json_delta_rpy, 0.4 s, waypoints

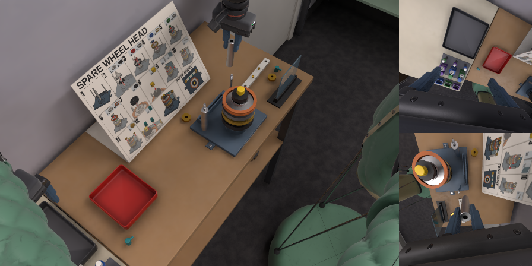R 606 -95 1099, 1 -1 -100, 100 1 1, 21. L 708 594 1185, 0 0 -100, 0 -100 0, 110. Camera 298 659 1903, 26 -47 -84, -88 -47 -1

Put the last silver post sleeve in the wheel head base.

{"right": {"position": {"x": -17.7, "y": 21.1, "z": 3.5}, "rotation": {"roll": 0.1, "pitch": 0.2, "yaw": 0.0}, "grip": 0.00}, "left": {"position": {"x": 0.3, "y": -0.4, "z": 0.4}, "rotation": {"roll": 0.1, "pitch": 0.0, "yaw": 0.0}}}
